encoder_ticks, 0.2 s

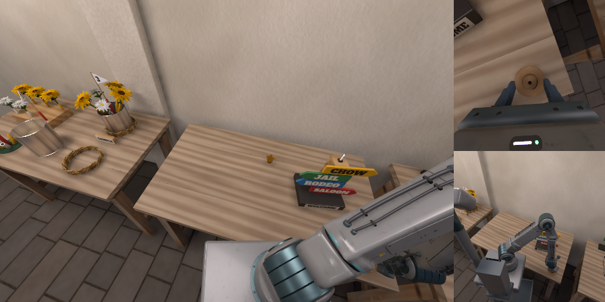R joints 68 42 -21 134 106 28 27, 140 -383 54, 26 -18 -95, -55 -84 1, 59. Torso joints 555. Base. Camera 2 149 804, 66 0 -75, -1 -100 0
2816,2531,1813,3578,3254,2370,2352,59,555,0,0,2048

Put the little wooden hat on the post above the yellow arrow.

2808,2588,1810,3563,3327,2397,2291,56,555,0,0,2048
